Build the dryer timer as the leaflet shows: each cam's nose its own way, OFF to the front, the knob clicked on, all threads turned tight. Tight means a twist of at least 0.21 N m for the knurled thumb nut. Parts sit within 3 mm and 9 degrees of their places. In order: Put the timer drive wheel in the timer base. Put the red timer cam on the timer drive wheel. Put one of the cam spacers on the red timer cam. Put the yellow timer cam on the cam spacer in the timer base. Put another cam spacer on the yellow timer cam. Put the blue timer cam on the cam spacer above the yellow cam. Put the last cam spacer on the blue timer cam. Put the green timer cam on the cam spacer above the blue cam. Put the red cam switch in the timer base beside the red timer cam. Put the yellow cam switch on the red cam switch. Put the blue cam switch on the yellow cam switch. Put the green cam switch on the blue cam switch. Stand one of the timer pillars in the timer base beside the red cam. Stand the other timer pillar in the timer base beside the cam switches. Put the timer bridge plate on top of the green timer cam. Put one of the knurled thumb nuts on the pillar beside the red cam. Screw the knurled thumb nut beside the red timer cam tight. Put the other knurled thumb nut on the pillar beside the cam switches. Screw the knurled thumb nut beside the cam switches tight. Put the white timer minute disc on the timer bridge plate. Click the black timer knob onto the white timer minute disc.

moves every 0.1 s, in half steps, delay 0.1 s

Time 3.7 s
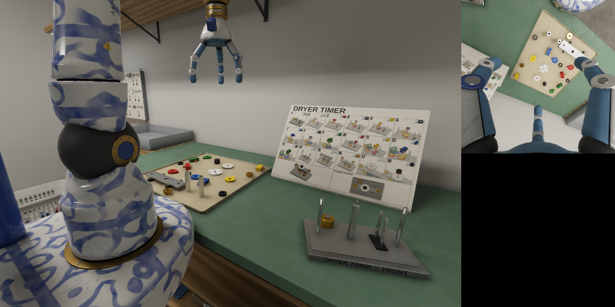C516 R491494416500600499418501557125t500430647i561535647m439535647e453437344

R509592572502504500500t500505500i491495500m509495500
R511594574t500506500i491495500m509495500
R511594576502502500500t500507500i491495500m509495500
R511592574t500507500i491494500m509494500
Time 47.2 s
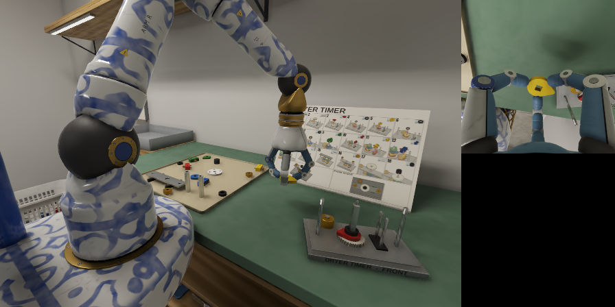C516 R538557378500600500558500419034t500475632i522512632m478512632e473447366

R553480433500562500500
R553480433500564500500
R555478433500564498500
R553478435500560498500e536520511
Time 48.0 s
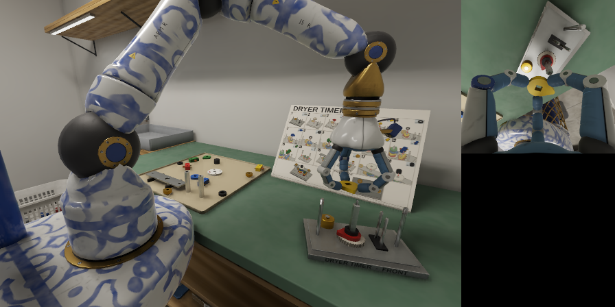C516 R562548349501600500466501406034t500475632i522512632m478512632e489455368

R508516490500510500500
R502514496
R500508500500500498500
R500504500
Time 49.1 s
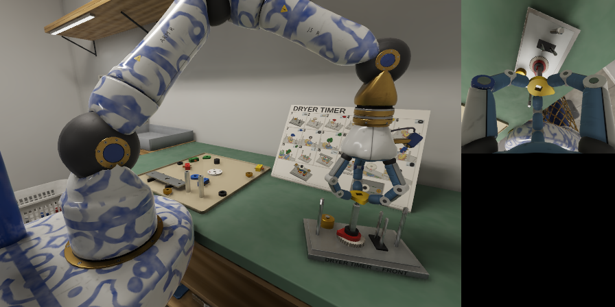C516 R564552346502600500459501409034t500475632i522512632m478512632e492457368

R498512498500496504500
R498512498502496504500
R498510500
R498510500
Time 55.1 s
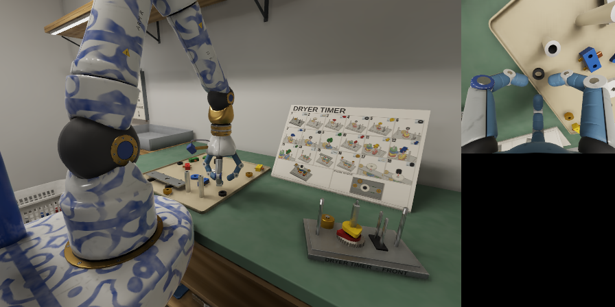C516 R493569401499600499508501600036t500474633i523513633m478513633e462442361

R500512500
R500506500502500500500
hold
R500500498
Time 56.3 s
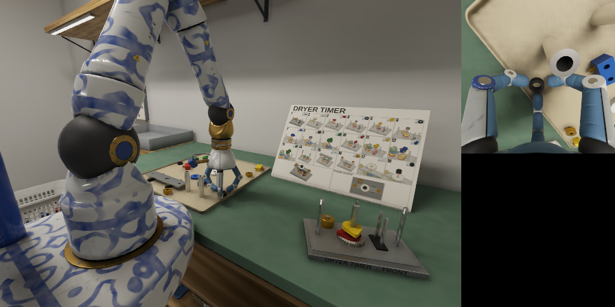C516 R493578402499600499506501600031t500476632i520512632m480511632e466446369

Rt500501501i498499501m502499501e504506510
R500512500t500505501i496498500m504498500
R500512500i495497500m505498500
Rt500505501i495497500m505497500
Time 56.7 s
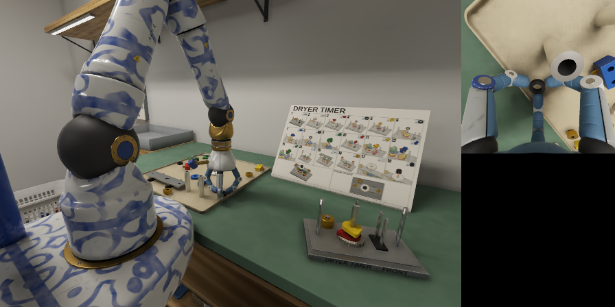C516 R493579401499600498507502600027t500477632i518511633m482511633e466446370

Rt500505500i496497500m504497500
Ri499500500m500499500
Rt500501500i499500499m501499499
Rt500503499i496498498m504498498
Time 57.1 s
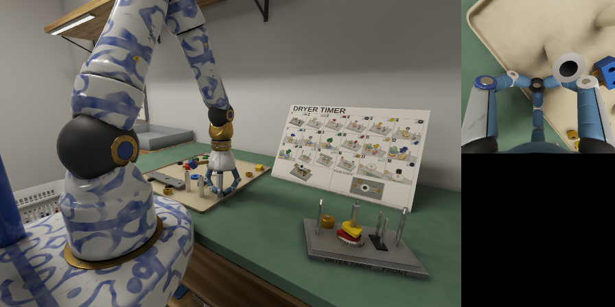C516 R493579401499600497507503600023t500479633i516509633m484509633e466447370

Rt500504498i494497496m506497496
Ri494497497m506497497
hold
hold
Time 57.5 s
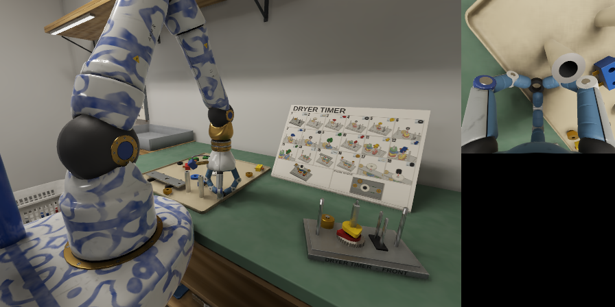C516 R493579401499600497507503600021t500479631i515508632m485508632e466447370

R502498502t500503500i496499498m504498498
R504482502
R510454494504498500500t500502499i497499498m503499498
R520432482502494500500i497499499
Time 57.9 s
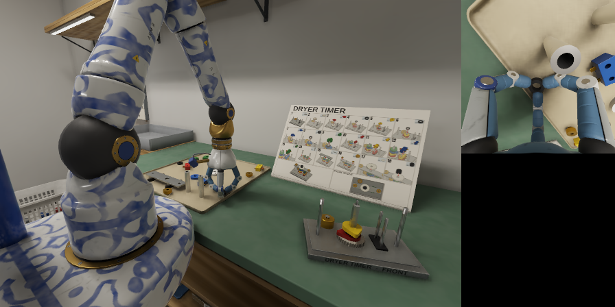C516 R494576402499600499506501600021t500479633i515508632m485508633e465446369

R543432463500488500500
R565442449500482500500m503499499
R579458439500478500500t500501500i497499499
R585470433500476498500m502499499
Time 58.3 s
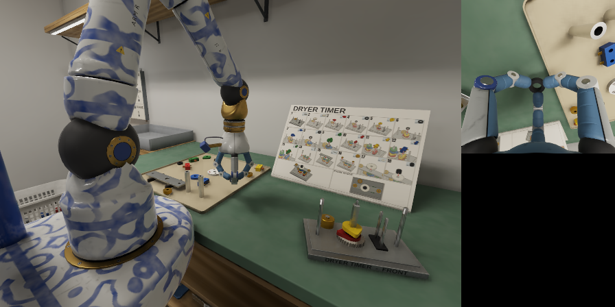C516 R507561391499600500493500600022t500479632i516508633m485509633e464440354

R587476430500474498500
R587478428498474498500
R589478430498474498500
R589478432498476498500
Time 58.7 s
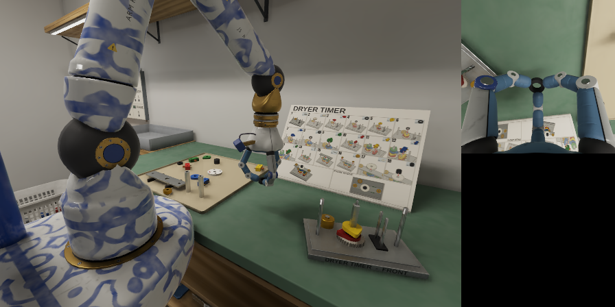C516 R524557377500600500476500597021t500479633i515508633m485509633e467440351

R587476430498476498500t500501499i498500499
R587476428498474498500i499500499
R587478430498474498500
R585478433500476498500
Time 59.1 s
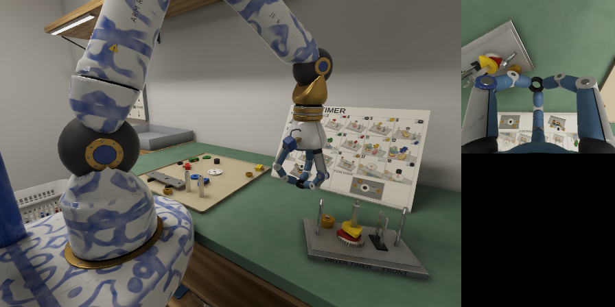C516 R545551360500600500456500590020t500479632i514508632m486509632e478443349

R579478437500478498500
R571482443498480498500
R553498457498484498500
R534512473500490500500
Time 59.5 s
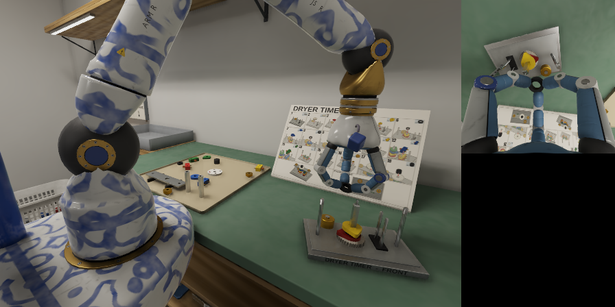C516 R560548349500600500444500583020t500479632i514508632m486509632e486447347

R516516488
R506514496
R500510500500500498500
hold
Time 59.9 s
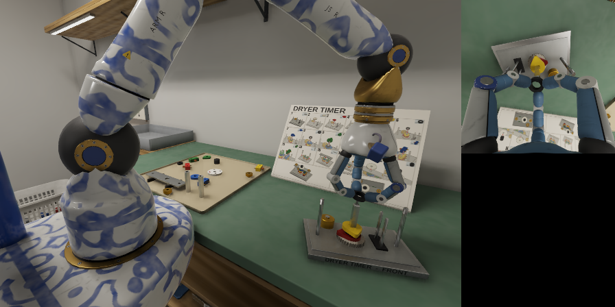C516 R563551346500600500441500581020t500479632i514508632m486509632e491449347

hold
R500500500
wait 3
R500502502496500498500
R500502502490498496500
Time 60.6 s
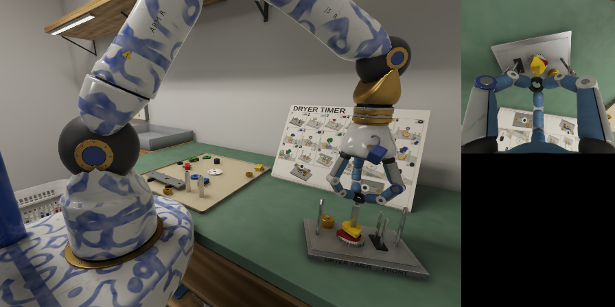C516 R563551346500600500441500581020t500479632i514508632m486509632e491449346

R498504502488498496500
R498506500486500496500
R498506500486500496500
R498504502486500496500
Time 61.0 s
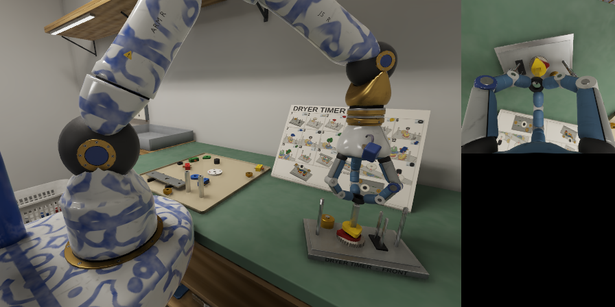C516 R563552346504599490441510580020t500479632i514508632m486509632e490449350

R500504502488500496500
R500504500490500498500
R500508500494500498500
R500510500
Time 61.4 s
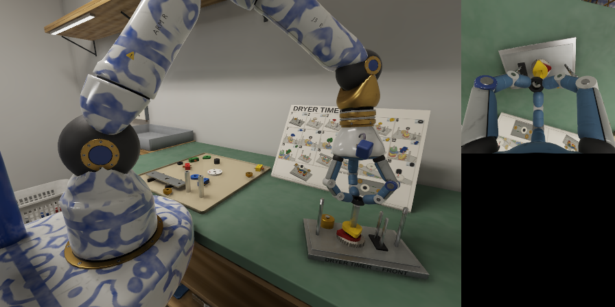C516 R563553346505598483441517579020t500479632i514508632m486509632e489449353

R498510500
R500510500
hold
R500502500i500499500m501498500
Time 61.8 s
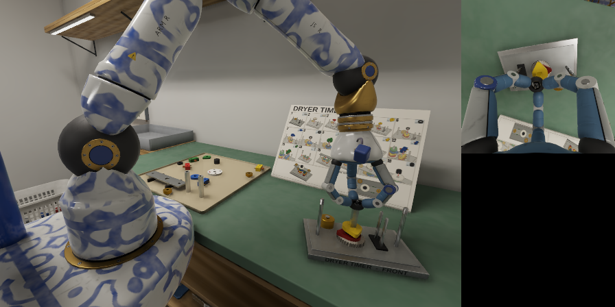C516 R563555346506598482441518579020t500479632i514508632m486509632e490450353

hold
hold
R500512500
R500526500i499500499
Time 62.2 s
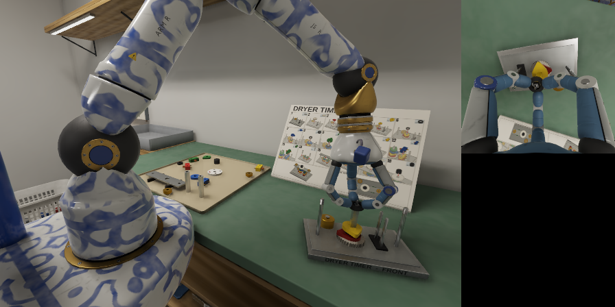C516 R563556346506598482441519579020t500479632i514508632m485508633e491450354

R500540500
R500548500e522518516
R500538500i499500500e516516514
R498524500
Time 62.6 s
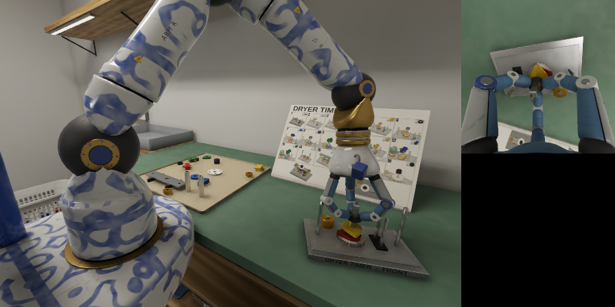C516 R563564346506598482441518579020t500479632i514508632m485508633e494453355

R498510498500500500500i499500500m501500500
Rt500499500i500501500m499500500
Rt500498500i502501500m499501500
Rt500497500m498501500
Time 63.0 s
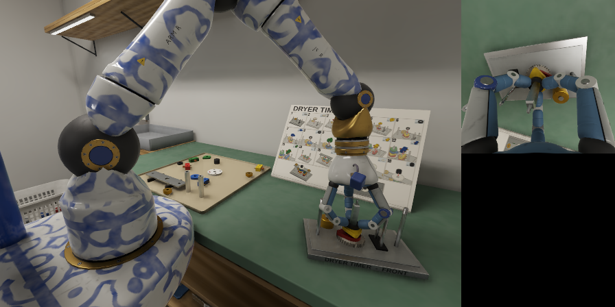C516 R563567346506598482441518578020t500479632i514508632m485508633e495454356

Rt500497500i503502500m498501500
Rt500495500i507504500m494504499
Rt500498500i507505500m494504499
Ri507505501
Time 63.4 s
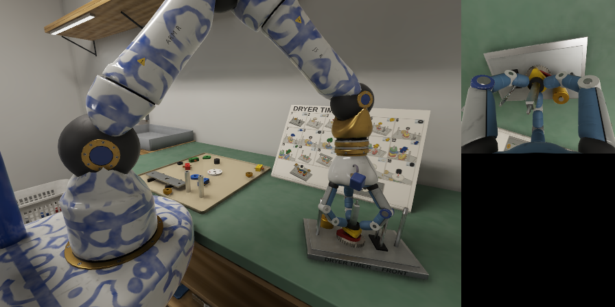C516 R563567346506598482441518579028t500475632i517509632m482510633e495454356

Ri505504501m498501500
hold
hold
Ri500501500
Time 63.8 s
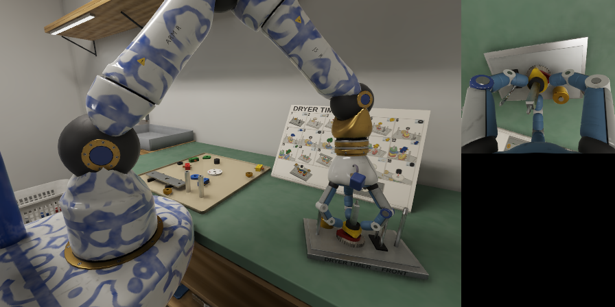C516 R563567346506598482441518578038t500474632i525514633m478513632e495454356

Ri499500500
hold
Ri498499500
hold
R500498500i498499500
R500486500i498499500
R500470502
R496446506500502500500
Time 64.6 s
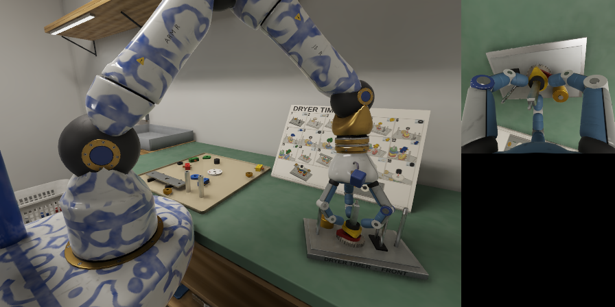C516 R563565346506598482441518578036t500474632i522513633m478513632e494454356

R488426512500504500500t500497500i503501500m497502500
R468430527502510500500t500495500i505503500m495503500
R449448545504516500500
R431476563506520500500
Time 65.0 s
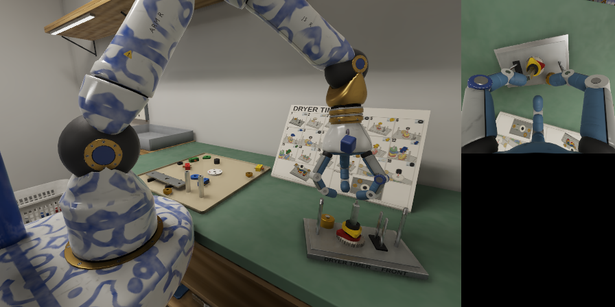C516 R556550352506598483447518583044t500470632i526515633m474515632e483446354

R419502573506524498500
R413516580506526498500
R415520579506526500500
R413522580506526502500
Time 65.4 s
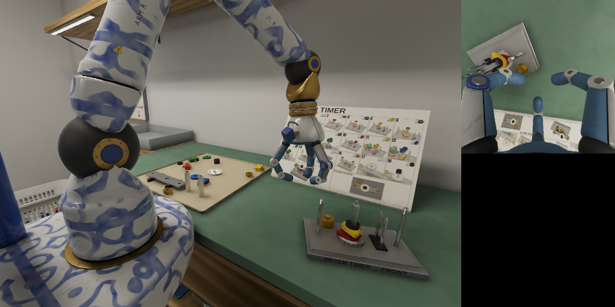C516 R540551367505599485462515591046t500469632i527516633m473515632e474443354

R413522580506526500500
R415520579506526500500
R415520579508526500500
R415520579508526500500
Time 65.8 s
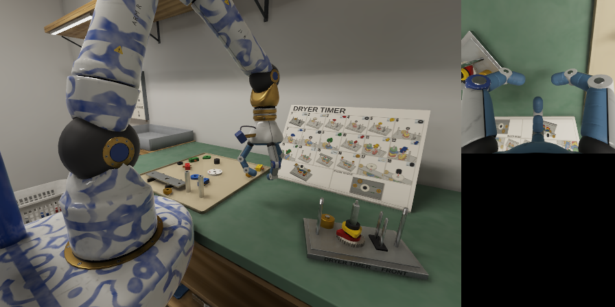C516 R521555384504599489481512597046t500469632i527516633m473515632e467442356

R413520578506526502500
R413520580506526502500
R415520579506526502500e477506532
R415520577506526502500e475508536
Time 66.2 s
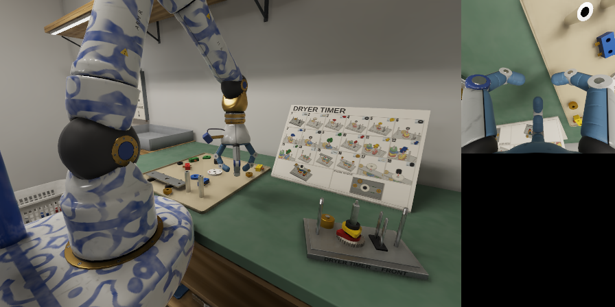C516 R500561404502600492503508600046t500469632i527516633m473515632e460442362

R415520577506526502500
R413520580508526502500
R415520579508526502500
R417518577506524502500
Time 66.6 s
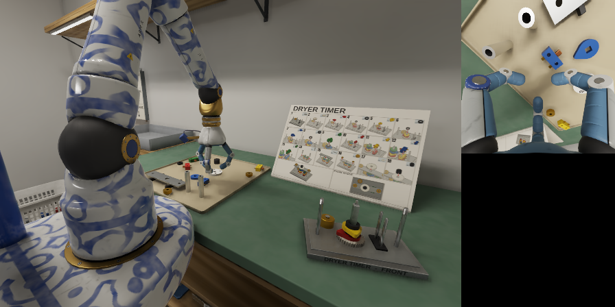C516 R483564419501600496521504598046t500469632i527516633m473515632e456444368

R423518571506522502500
R439520557504518502500
R459522539504512502500
R480520520504506502500
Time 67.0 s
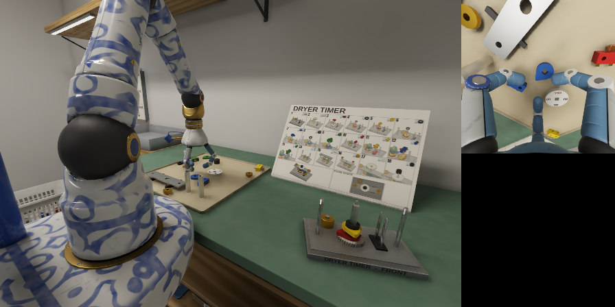C516 R468569433500600498536502593046t500469632i527516633m473515632e451448377

R494516508
R500512502
hold
R500500500
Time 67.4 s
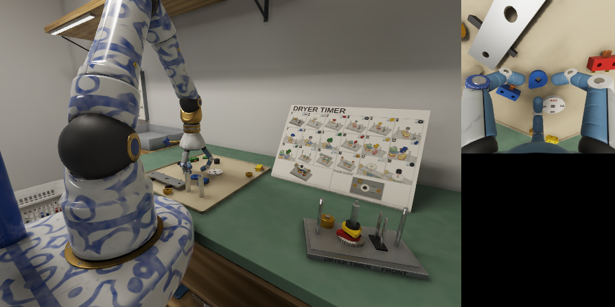C516 R466572435500600499537501593046t500469632i527516633m473515632e450450381

R500500500
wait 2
R502508498500502500500
R502516498
R502524498500502500500
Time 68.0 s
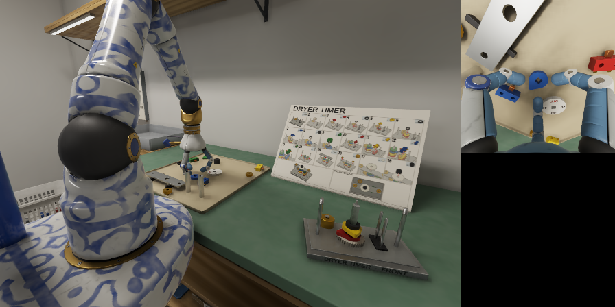C516 R466574434499600500538501593046t500469632i527516633m473515632e450451382

R502530498500502500500
R500526500
R500520500
hold
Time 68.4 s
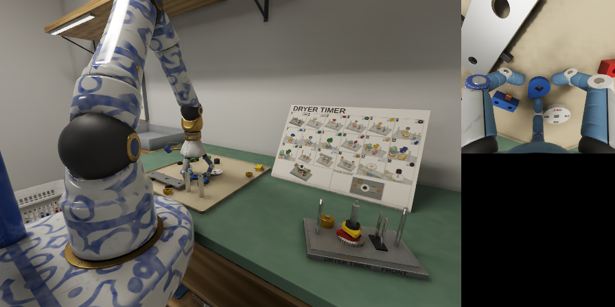C516 R466579434500600499539501592046t500469632i527516632m473515632e451453385

R500506498t500501501i498499501m502499501
Rt500503501i496498501m504498501
hold
Rt500503500i496497500
Rt500505500i496497500m504498500
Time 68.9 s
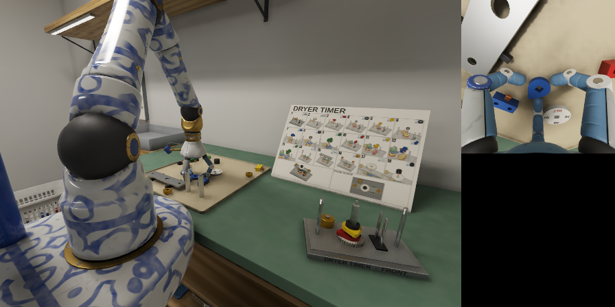C516 R466579434500600500539500592041t500471632i524515632m475514632e451453385

Ri496497500
R500506500i496498501m504498501
Rt500503501i496498501
Ri500500501m499500501
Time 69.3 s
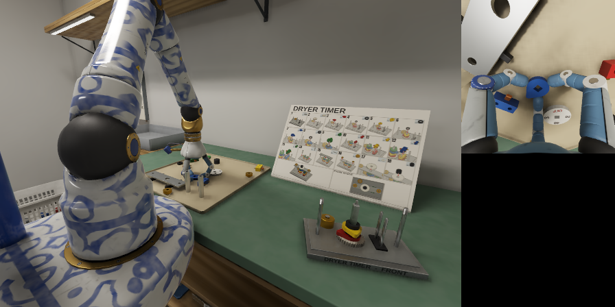C516 R466579434500600500539500592035t500475632i521512632m477513632e451453385

Rt500500499i498499499m502499499
Rt500501498i495497497m505497497
Rm505497498
Rt500502500
Ri496498499
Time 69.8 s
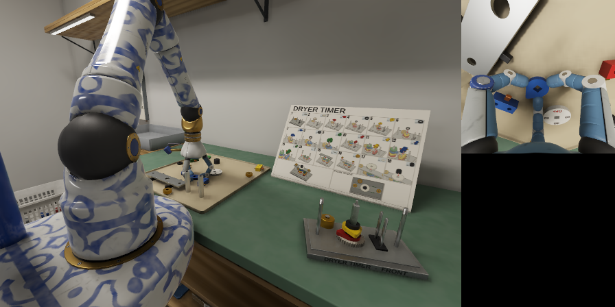C516 R466579434499600500539501592033t500475631i520511631m478512631e451454385

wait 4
R502492498
R504474496i497498500m503498500
R514450486
R530436471500496500500m503499499
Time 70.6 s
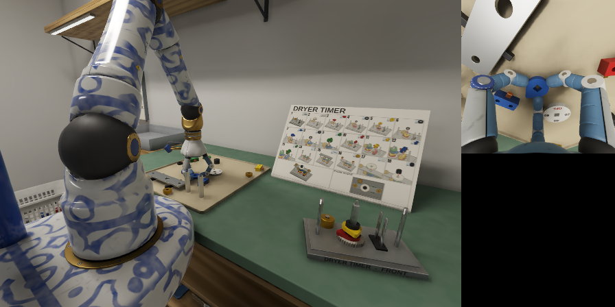C516 R467576434499600500539501592033t500475632i520511632m478512632e451450381

R555444449500492500500t500501499i497499498
R577460431498492500500
R587472420498490500500i498499498m502499499
R591478416498490500500i498499499
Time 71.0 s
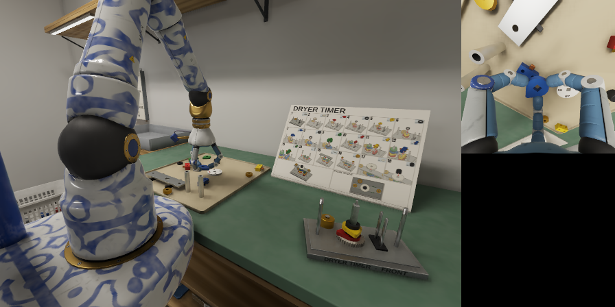C516 R478565424499600500535500594033t500475632i520511632m478512632e455445371

R591480416498490500500
R591480416498490500500
R591480416498488500500
R591482416498488500500
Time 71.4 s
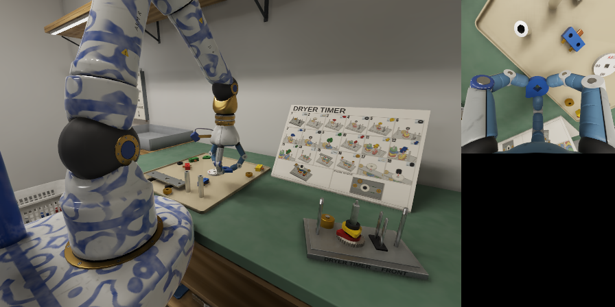C516 R498560405498600500527501596033t500475632i520511632m478512632e461442360

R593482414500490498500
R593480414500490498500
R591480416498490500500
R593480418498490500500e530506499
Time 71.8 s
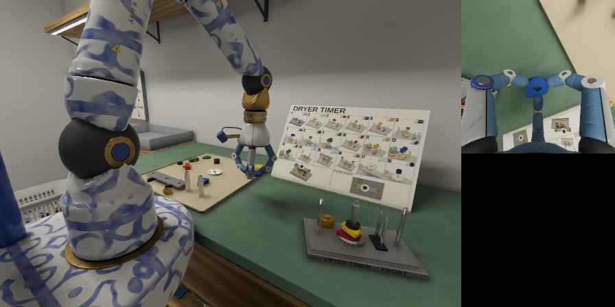C516 R520556384498600500518500598033t500475632i520511632m478512632e467441353

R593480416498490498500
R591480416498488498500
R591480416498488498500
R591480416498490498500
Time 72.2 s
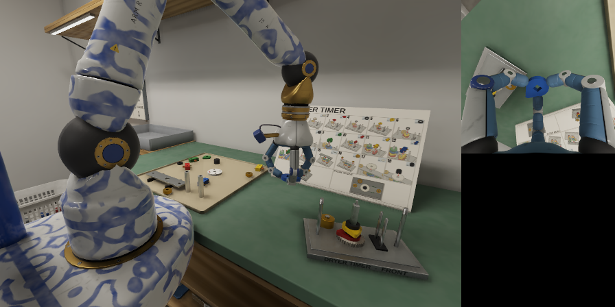C516 R538552369498600500510501599033t500475632i520511632m478512632e474443353

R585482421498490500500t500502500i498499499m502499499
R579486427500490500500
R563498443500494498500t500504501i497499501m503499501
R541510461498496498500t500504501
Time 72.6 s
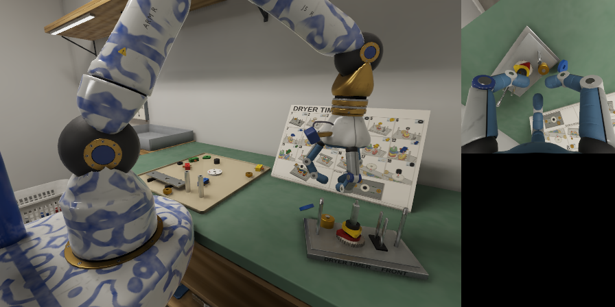C516 R558548349497600500502501600028t500477632i518510631m481511631e488449351

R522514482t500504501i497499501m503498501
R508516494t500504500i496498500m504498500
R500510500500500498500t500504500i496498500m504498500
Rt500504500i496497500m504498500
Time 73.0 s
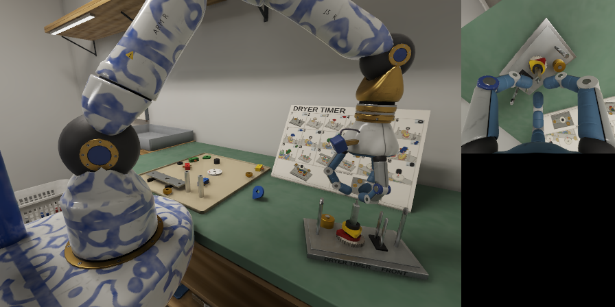C516 R563551345497600499500501600019t500482633i514508632m485509632e492451351

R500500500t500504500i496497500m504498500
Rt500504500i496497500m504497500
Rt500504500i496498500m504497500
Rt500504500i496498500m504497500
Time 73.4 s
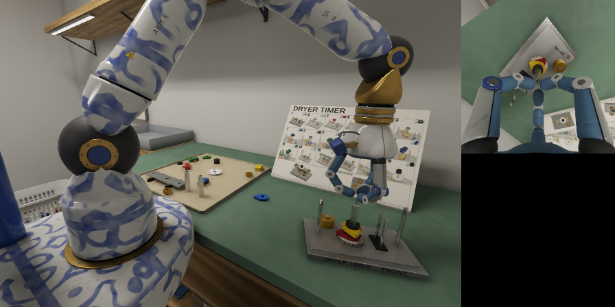C516 R563551346498600499500501600010t500487633i510506632m488507632e492450351

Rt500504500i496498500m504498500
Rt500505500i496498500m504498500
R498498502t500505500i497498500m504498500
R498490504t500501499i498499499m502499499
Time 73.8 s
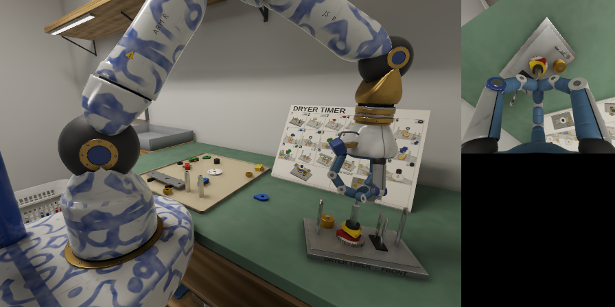C516 R563551346498600499500501600000t500492633i506504633m492504633e491450351

R494482508500502500500t500502498i497498497m503498497
R482486522500504500500t500496499i502501498m498501498
R467496543500508500500t500485500i513507500m488507500
R451506565500512500500t500479500i520511500m481511500
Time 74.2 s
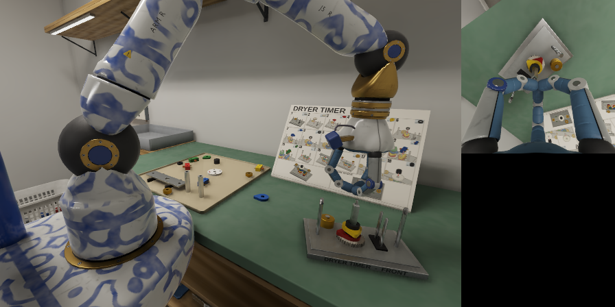C516 R561549348498600499502501600001t500491633i506504633m492504633e489449351

R441512579500514500500t500482501i518510500
R435516587500514500500t500490501
R432516591502516500500
R432516591502516500500
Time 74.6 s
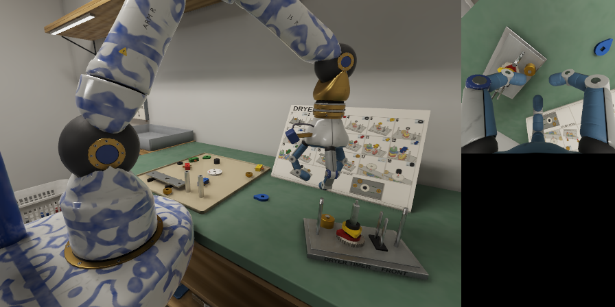C516 R548551364499600498512502599042t500470634i525514633m475514633e480446355

R432518591502516500500t500500499m499501500
R434522589502516500500
R435532585500514500500t500500499
R447550569500512500500
